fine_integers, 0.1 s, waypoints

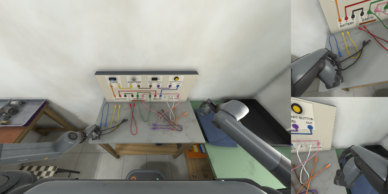R 475 -351 168, 12 35 -93, 82 -56 -11, 11, tips 18 27 107, 26 65 109, 6 44 75, -13 40 67. L 372 310 25, -4 -36 -93, -96 -24 14, 0, tips 17 -37 108, 24 -51 109, 6 -44 68, -13 -42 60. Base. Head 0 49. Camera 129 1 699, 66 0 -75, 0 -100 0
47547,-35061,16771,-25381,-13054,-3926,1081,1774,2702,10726,2562,6515,10888,560,4350,7495,-1308,3998,6678,37186,30991,2474,22316,-17052,2678,0,1746,-3738,10770,2433,-5150,10883,560,-4435,6785,-1339,-4173,5969,0,0,0,23,8505

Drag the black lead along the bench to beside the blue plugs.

47508,-35084,16803,-25372,-13013,-3941,1087,1770,2695,10726,2537,6540,10850,560,4412,7569,-1334,3990,6646,36899,31158,1382,22357,-17023,2663,0,1769,-4090,10587,2432,-4749,10699,560,-4435,6795,-1354,-4154,5920,3,0,6,43,8508
